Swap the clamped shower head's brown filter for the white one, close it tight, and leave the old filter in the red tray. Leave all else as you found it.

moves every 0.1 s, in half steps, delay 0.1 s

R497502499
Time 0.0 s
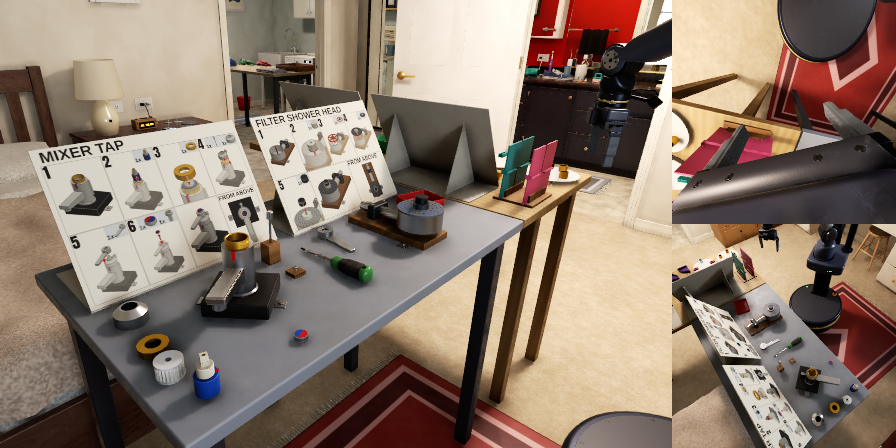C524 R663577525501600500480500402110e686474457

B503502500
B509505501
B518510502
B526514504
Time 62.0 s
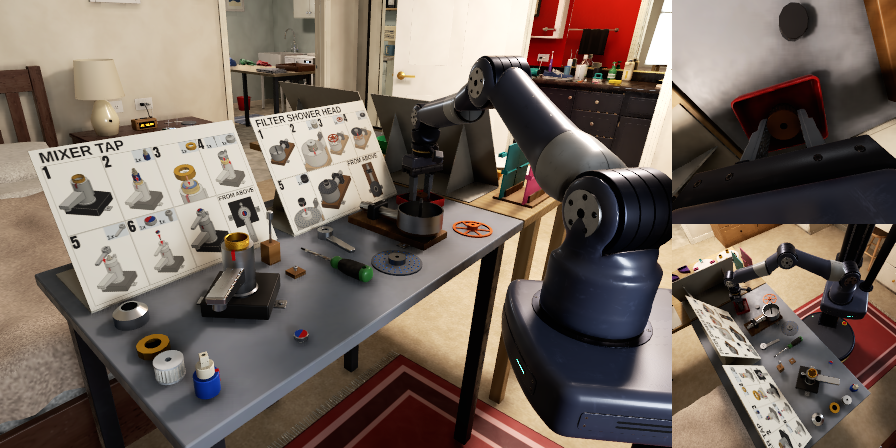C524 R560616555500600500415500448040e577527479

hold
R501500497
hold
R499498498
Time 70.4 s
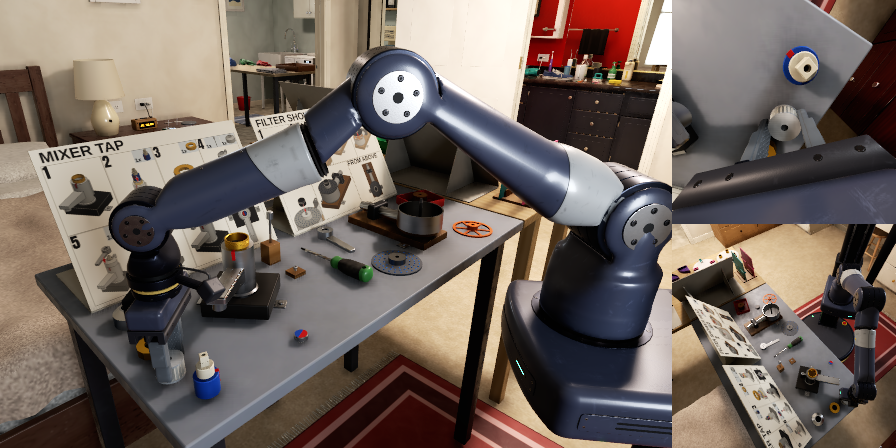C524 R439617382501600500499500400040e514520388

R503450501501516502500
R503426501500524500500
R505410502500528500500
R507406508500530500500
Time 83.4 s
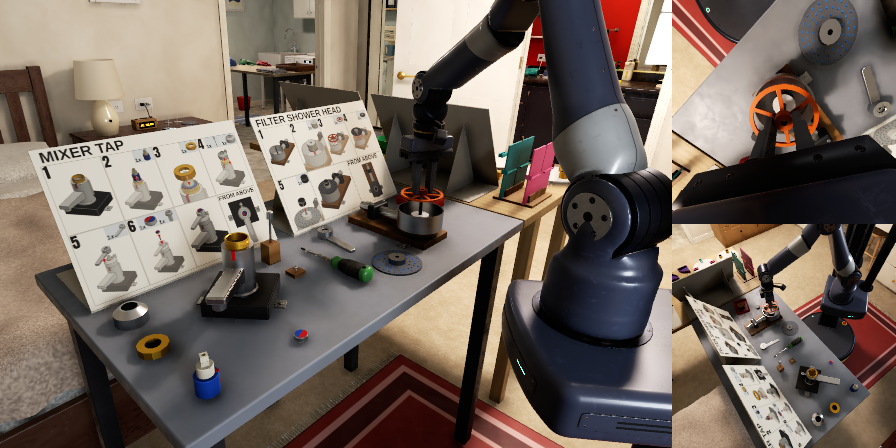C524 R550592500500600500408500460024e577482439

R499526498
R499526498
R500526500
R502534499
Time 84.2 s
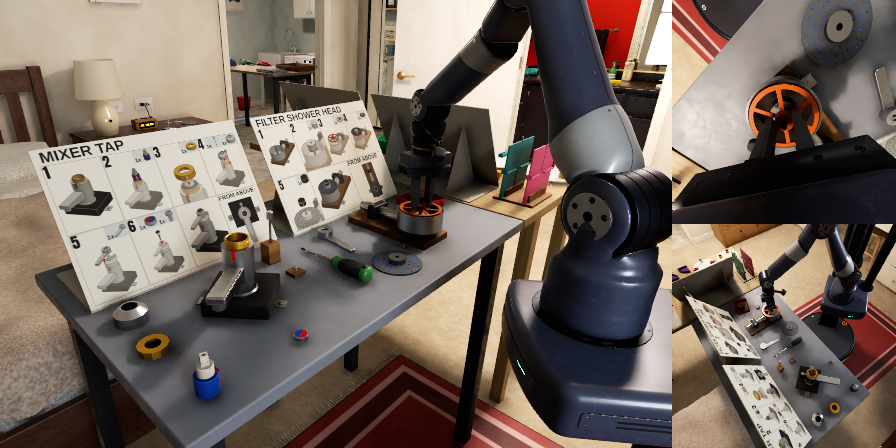C524 R550600500500600500408500460024e575485443

R500524500
R500520500
hold
hold
R500512500500500500530
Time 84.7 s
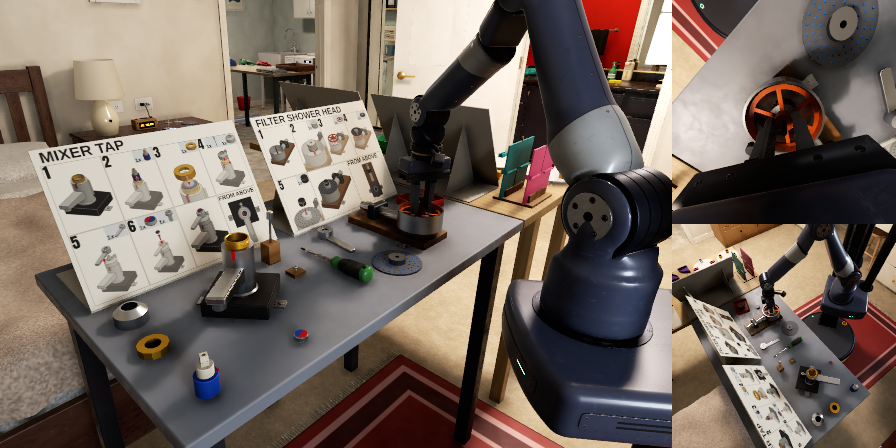C524 R550603500500600500408500460024e574486444

hold
hold
hold
R501510497
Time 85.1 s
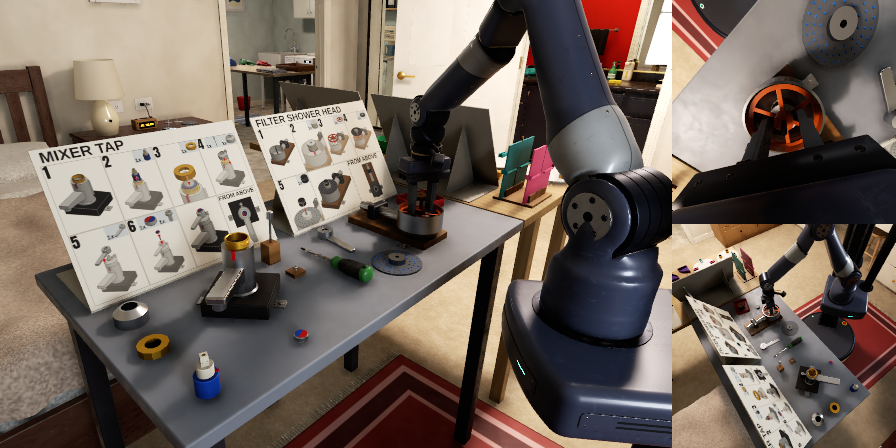C524 R550603500500600500408500460047e574486444

hold
R499500498
R500482500
R498460494
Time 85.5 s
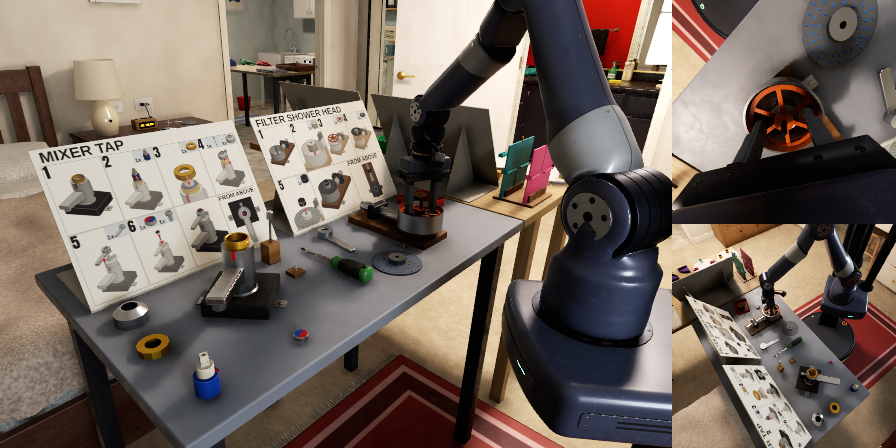C524 R550602500500600500408500460054e574486444

R495440487500498500500
R482450460500492500500
R461486425500486500500
R447514401500482500500
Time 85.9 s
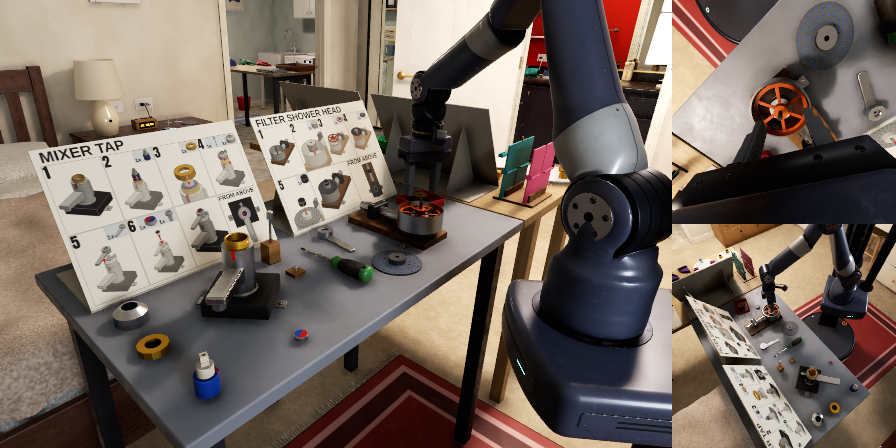C524 R547589493500600500410500456054e576479432

R444526395500480500500
R452542403498480501500
R462564423498480501500
R473582450498482501500
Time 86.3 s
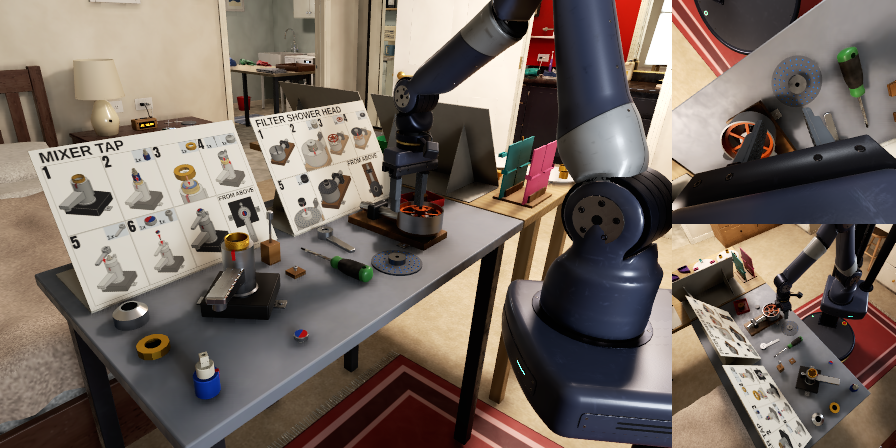C524 R537592474500600500417500445054e573477425

R486590476500486500500
R495582493500490500500
R499562498501492502500
R502542499
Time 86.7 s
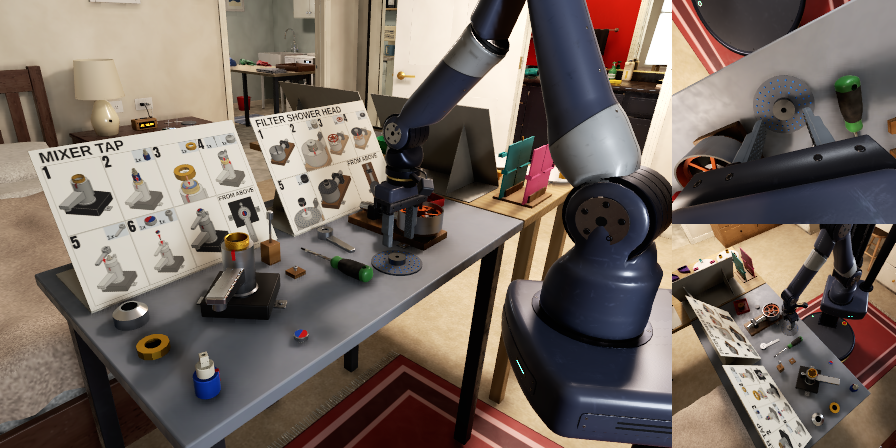C524 R533609467501600500424501435054e564483432

hold
hold
hold
hold
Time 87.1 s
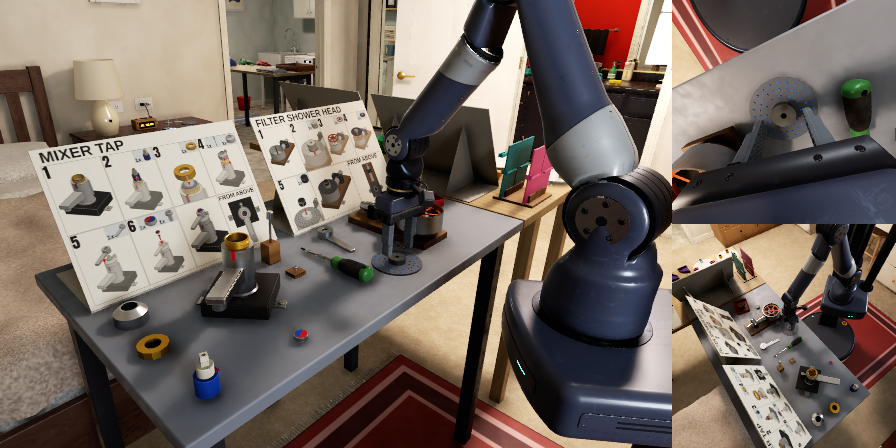C524 R533612467500600500425500434054e563483432

hold
R500526500
R500538500
R500538500
R502532499
R502524499
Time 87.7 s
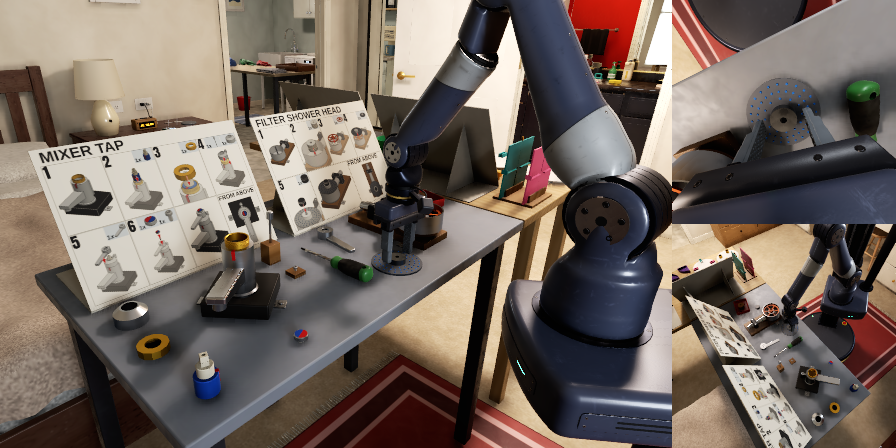C524 R533616467500600500425500434054e561486435

hold
hold
R500510500
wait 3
R500512500500500500473
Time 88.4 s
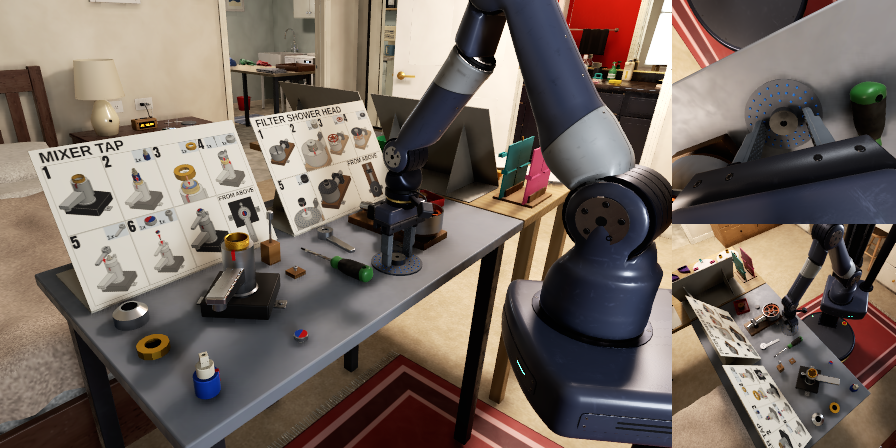C524 R533618467500600500425500434054e560486436

hold
R502510499
R502510499
hold
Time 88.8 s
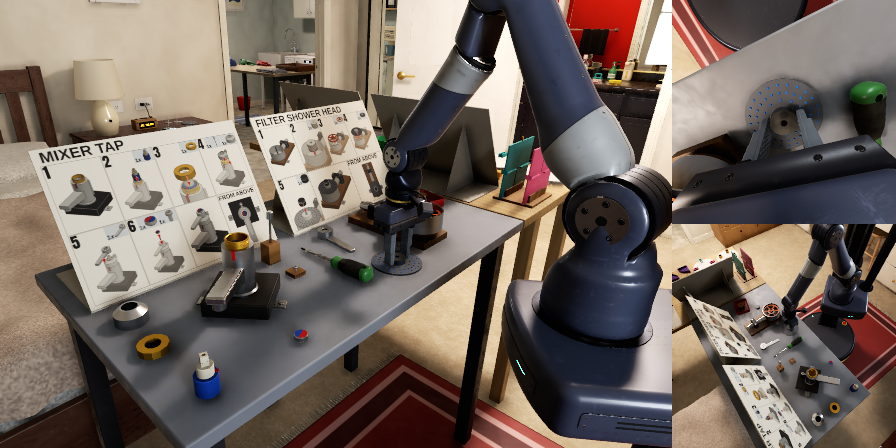C524 R533618467500600500425500434037e560486436

hold
R500500500
R500482500500502500500
R502458499500504500500
R502432499500506500500
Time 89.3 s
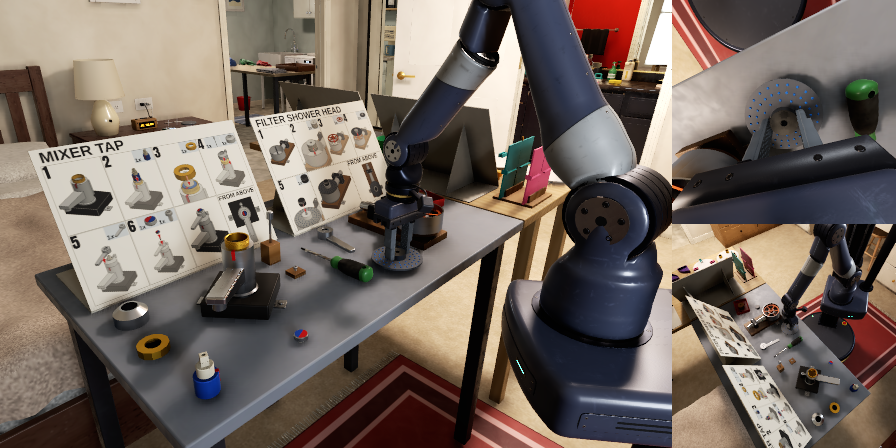C524 R533613467500600500424500435036e562485434

R502418499498508501500
R503412503498510501500
R514424524499512498500
R531444554499516498500
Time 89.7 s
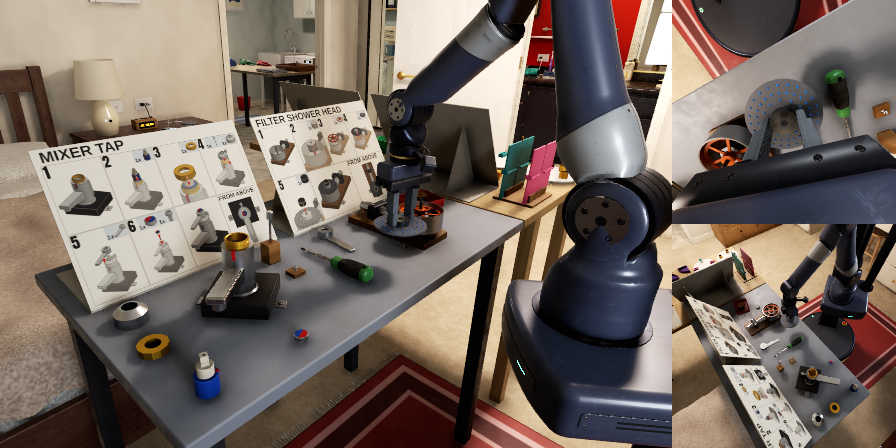C524 R534593468499600500420500440036e571477424

R544474581500518500500
R551498598500520500500
R553512599500520500500
R551516594502518499500
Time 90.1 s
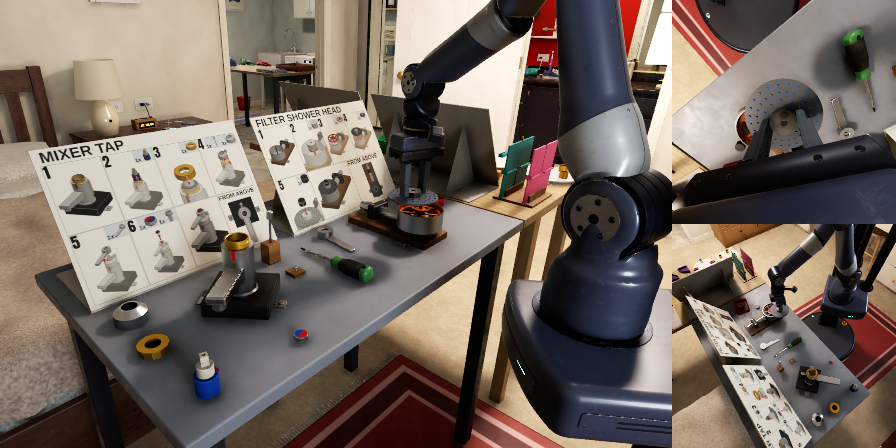C524 R543586487500600499412499453036e577477427

R537522569502512499500
R521532541502508499500
R509532516
hold
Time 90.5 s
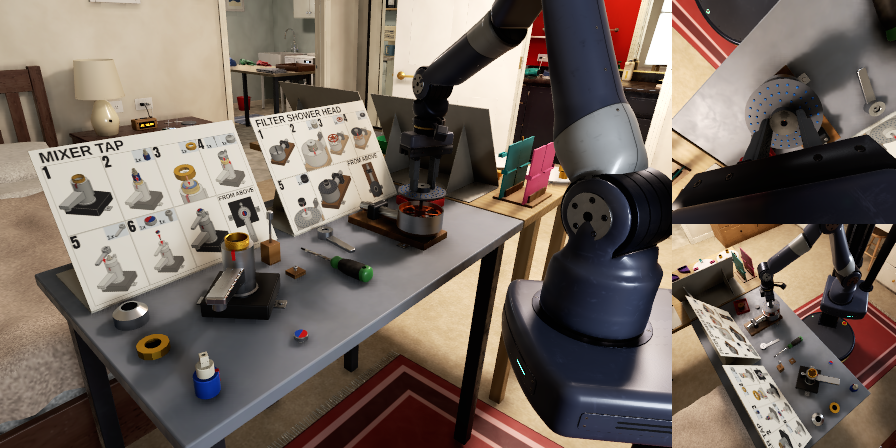C524 R550589500500600500408500460036e577481437

hold
hold
hold
R500512500
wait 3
R499518498
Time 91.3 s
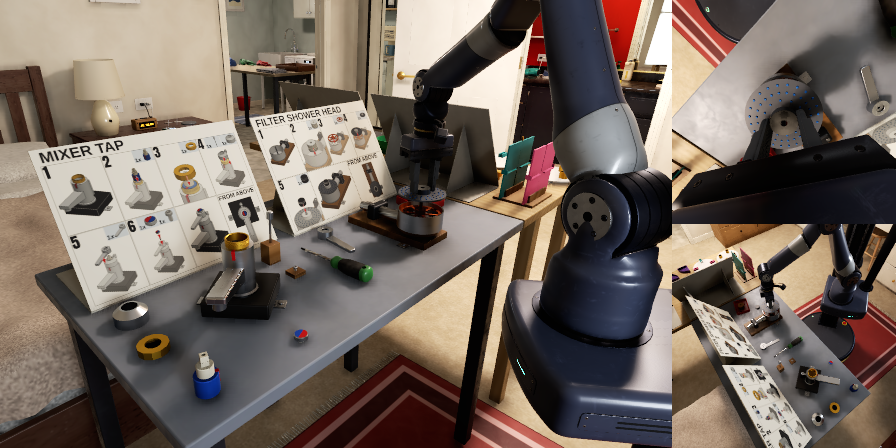C524 R550590500500600500408500460036e577481438

R499526498
R501528497
R501526497
R500526500
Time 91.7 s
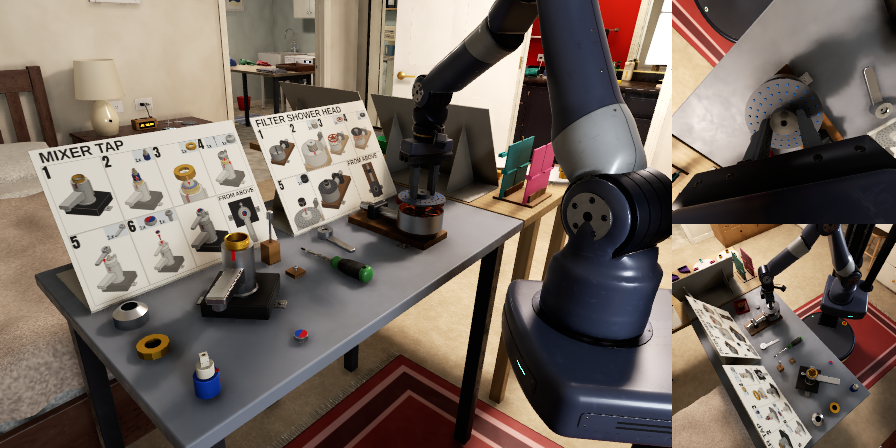C524 R550593500500600500408500460036e577482439

R500526500
R500528500
R502530499
R500528500
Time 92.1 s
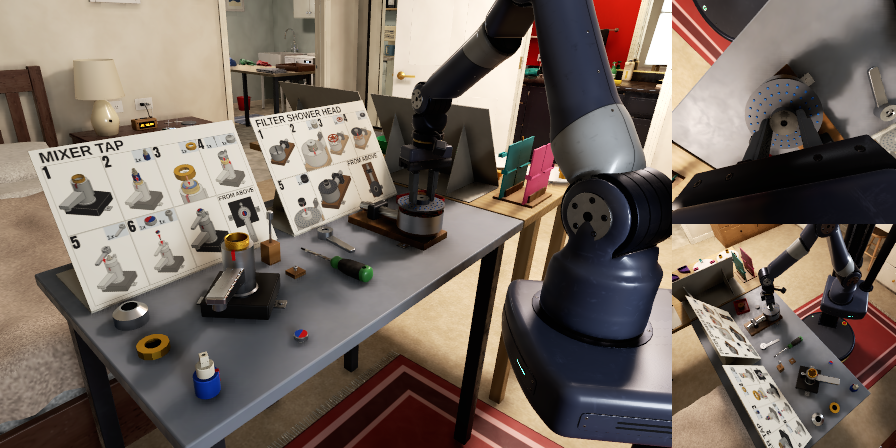C524 R550597500500600500408500460036e576483441

R499526498
hold
R502514499
hold
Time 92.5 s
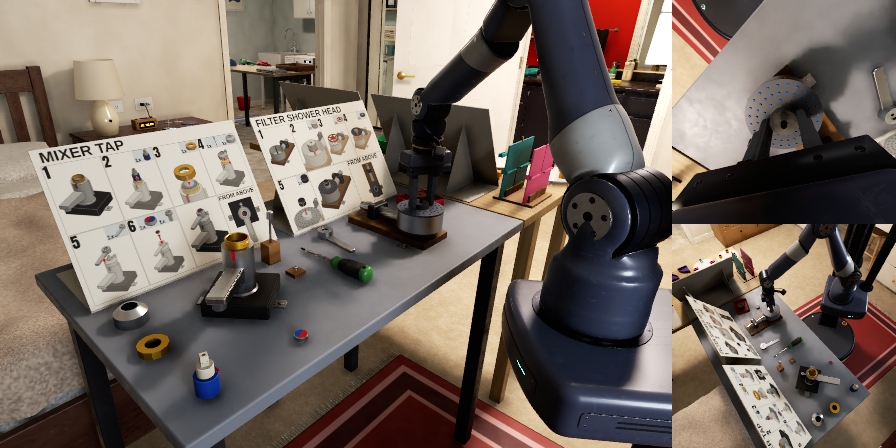C524 R550599500500600500408500460036e575484442

hold
hold
R499512498500500500514
R499512498500500500513
hold
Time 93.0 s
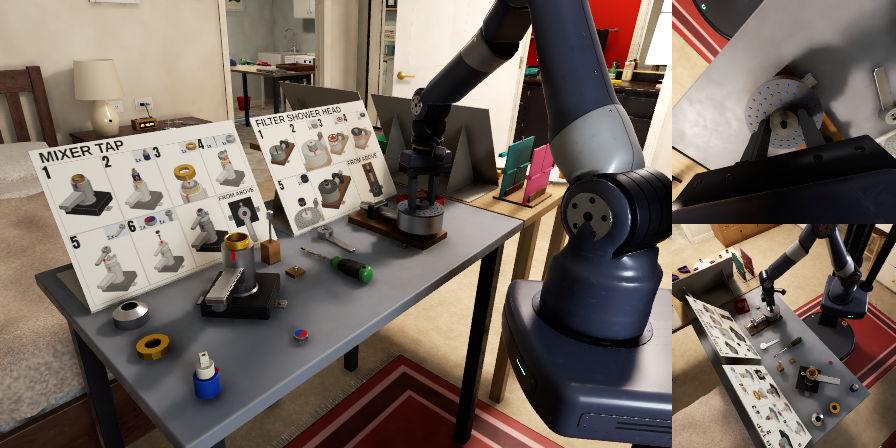C524 R550599500500600500408500460045e575484442

hold
R502502499
R502486499
R505468507500506500500
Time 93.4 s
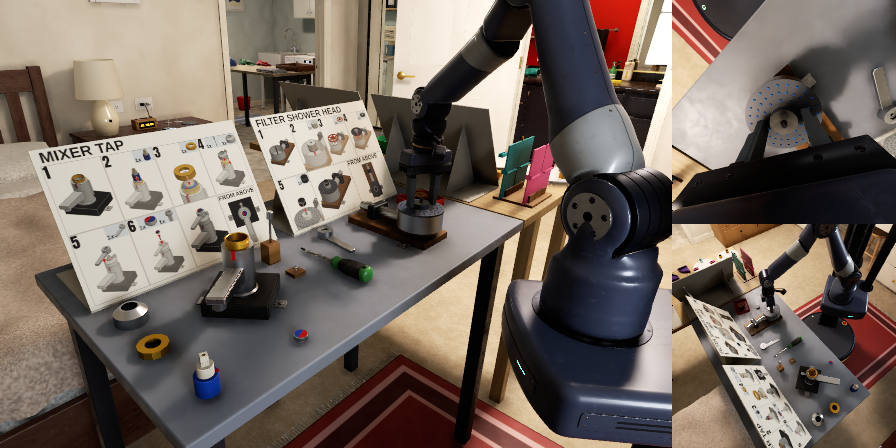C524 R550598500500600500408500460049e575484442

R511456521500518500500
R525468546500540500500
R539500575498562501500
R548524591498576501500
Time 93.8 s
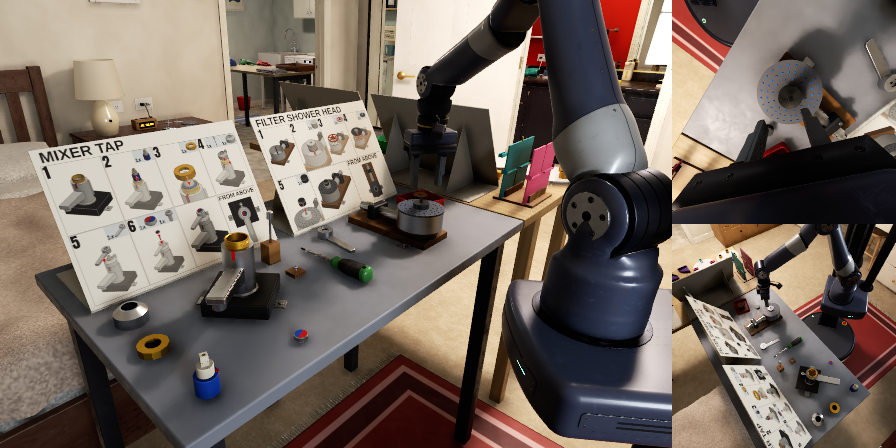C524 R554588507500600500402500482049e578483440

R548536593500582500500
R542550576500580500500
R528570553500570500500
R517582530502558499500
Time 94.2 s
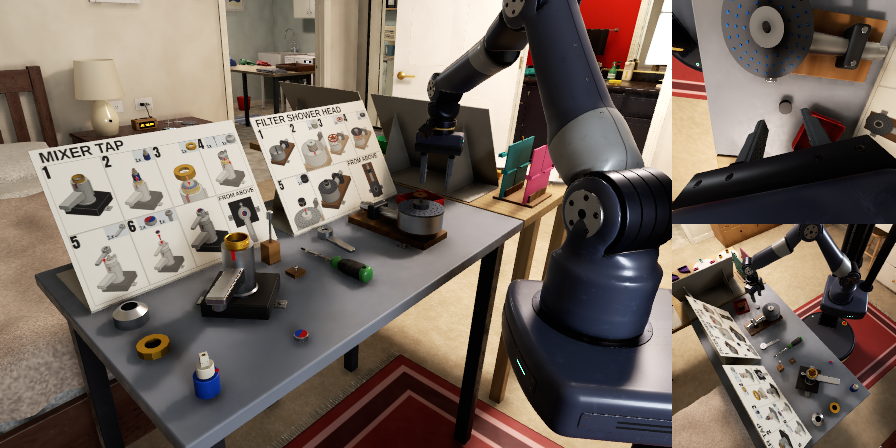C524 R564598526499600499411500546049e581495457

R506584510502546499500
R500572500502534499500
R499554498502522499500
R499536498500512500500
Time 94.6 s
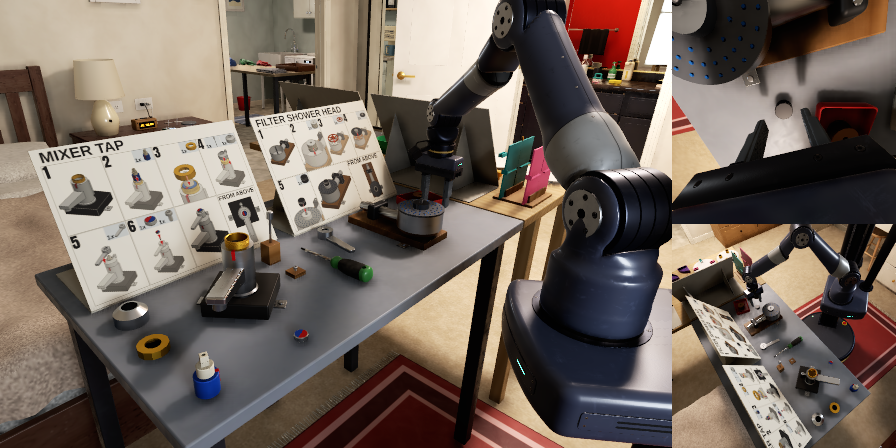C524 R565611528500600500427500568049e580501463

hold
hold
hold
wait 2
R499522498500500500494
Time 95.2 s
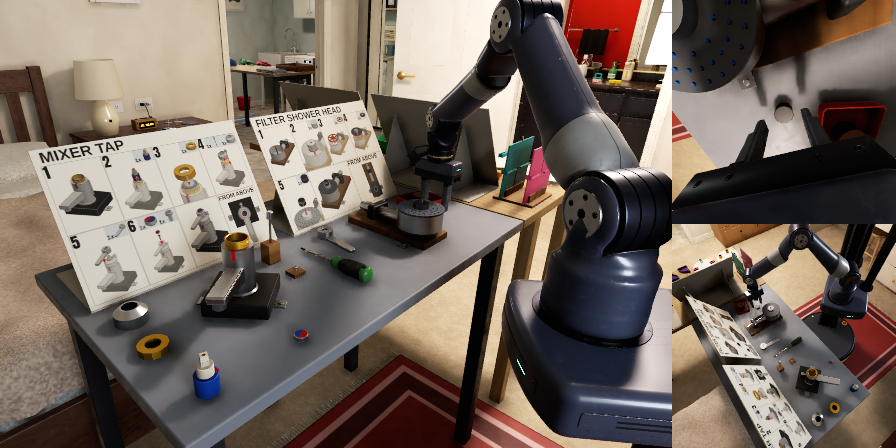C524 R565612528500600500428500569049e580502464

R497534497
R497538499
R499534498
R499530498
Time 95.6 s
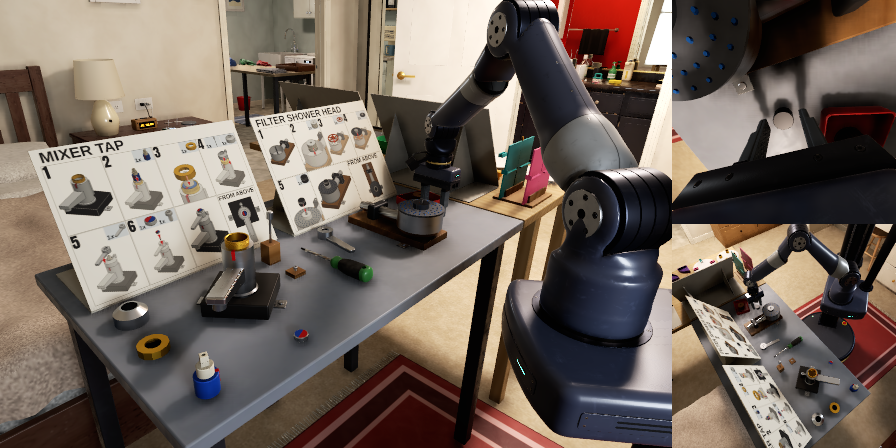C524 R564617528500600500428500569043e579504466

R499526498
R500520500
hold
hold
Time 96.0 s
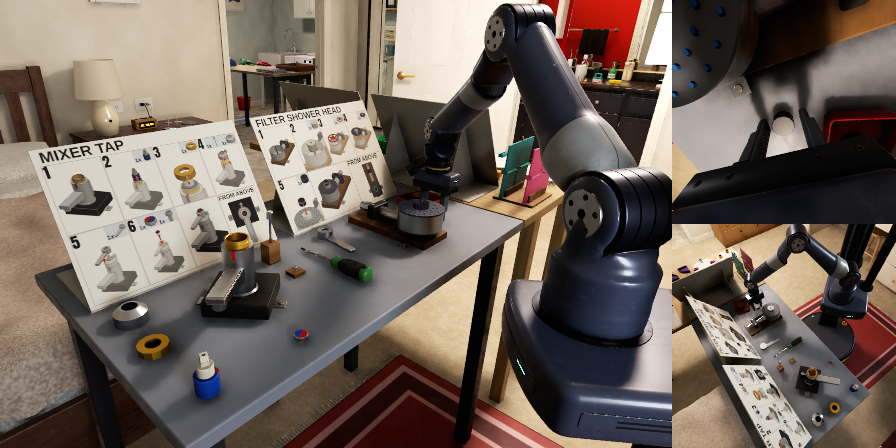C524 R564619528500600500428500569043e579505467

hold
hold
R501510497500500500476
hold
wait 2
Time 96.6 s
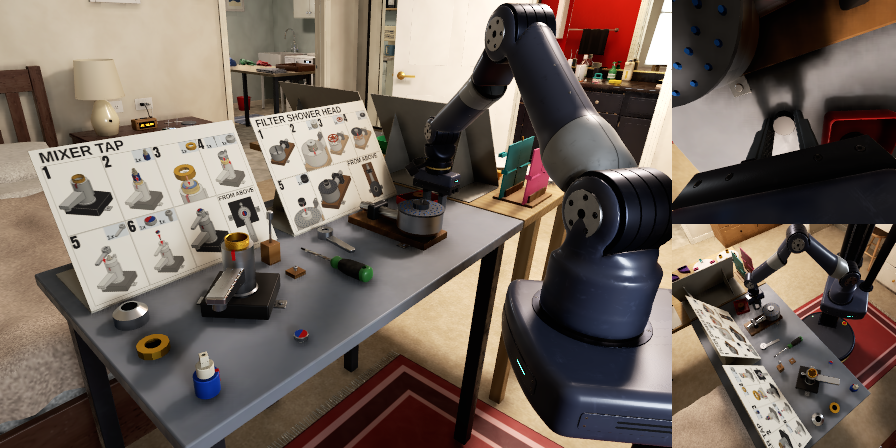C524 R564619528500600500428500569029e579505466

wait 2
R500502500502492499500
R500490500502480499500
R499470498500460500500
R501450497500438500500
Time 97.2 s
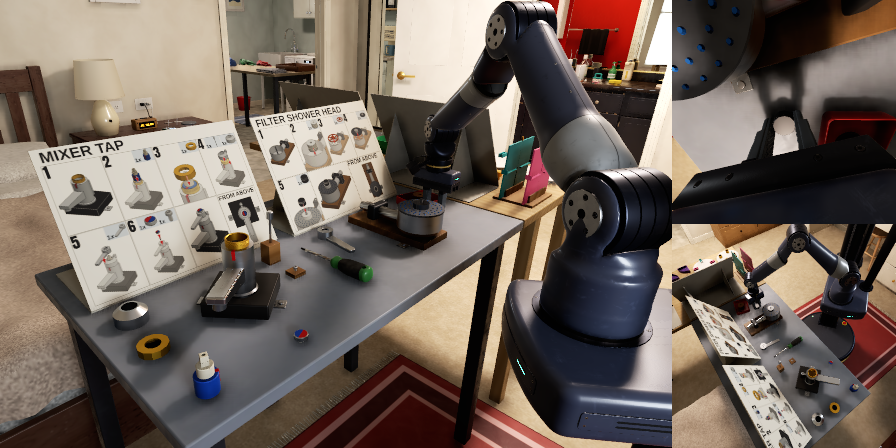C524 R564617528500600500423500564028e579504466

R501434497500422500500
R501422497500410500500
R498424494500404500500
R496438491500404500500
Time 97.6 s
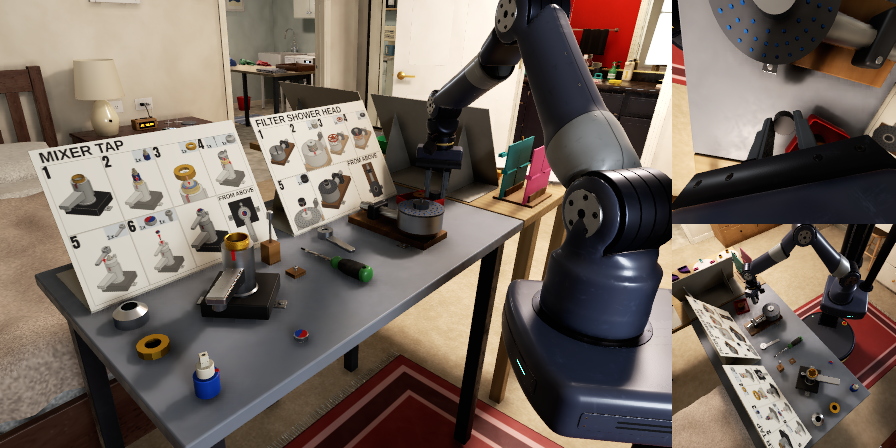C524 R564599528500600500400500504028e581494457

R491458484500404500500
R488474477500402500500
R486490471502402499500
R485504467502404499500
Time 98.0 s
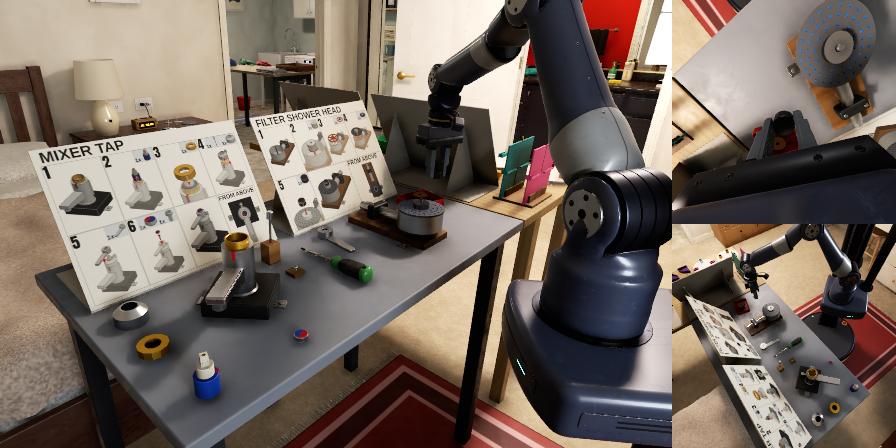C524 R563588525500600500418500443028e581490453

R483510464500406500500
R483510464500404500500
R481512464500404500500
R481512464500404500500
